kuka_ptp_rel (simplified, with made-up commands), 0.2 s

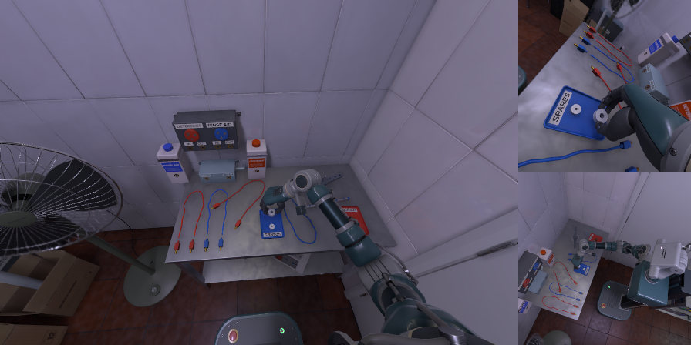R joints 23 29 -27 94 65 -79 -52, 492 -89 43, -1 0 -100, 20 98 0, 22, tips 15 28 124, 24 67 125, 6 65 125, -10 40 59, -21 40 53. Torso joints 592. Base. Camera 132 -9 679, 67 -5 -74, -8 -100 0

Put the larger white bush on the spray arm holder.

PTP_REL {A1 -1.33, A2 1.81, A3 5.40, A4 2.53, A5 -3.21, A6 0.85, A7 9.50}
GRIP(7.6)
SET_ring({ring_x 0.1, ring_y 0.4, ring_z -1.2})
SET_little({little_x -0.4, little_y 1.2, little_z -1.3})
